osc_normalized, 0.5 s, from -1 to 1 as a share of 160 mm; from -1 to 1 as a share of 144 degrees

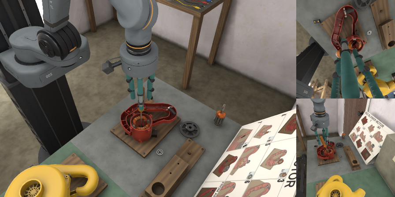R 500 97 145, -1 4 -100, 98 20 0, 46. Camera 825 -267 670, -43 53 -73, 77 64 2

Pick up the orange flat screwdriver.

[-0.023, 0.008, -0.089, -0.132, -0.104, -0.001, 0.28]
